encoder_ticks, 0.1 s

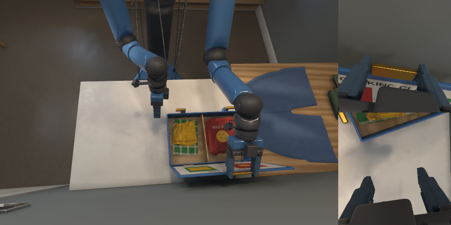R joints -29 11 116 -10 -109 -61, 493 -32 221, 35 0 -94, 93 -9 35, 70. L joints 2 33 93 1 -68 -1, 778 233 371, 85 1 -53, 1 -100 0, 73. Torso joints 733. Base. Camera 751 -47 947, -31 9 -95, 6 100 7
1721,2177,3365,1931,809,1351,70,2068,2426,3102,2062,1275,2033,73,733,0,0,2048

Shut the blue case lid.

1721,2177,3365,1931,809,1351,70,2068,2427,3100,2063,1276,2033,64,733,0,0,2048
